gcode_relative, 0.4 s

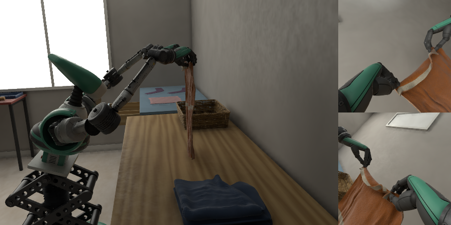R 675 -125 1252, 53 49 -69, 50 47 72, 1, tips 21 46 121, 23 65 127, 4 59 126, -12 53 122, -27 56 109. L 676 102 1255, 63 -37 -68, -58 36 -73, 0, tips 12 -49 123, 22 -48 125, 3 -53 127, -13 -47 122, -28 -49 109. Base. Camera 475 -1582 1393, 7 97 -24, 100 -8 -4

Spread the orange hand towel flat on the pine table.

T1 G91 G1 X24.9 Y-4.1 Z36.7 A2.0 B-2.1 C-1.2 S0.0
T2 G91 G1 X24.3 Y0.4 Z36.9 A-1.3 B-2.7 C1.6 S0.0
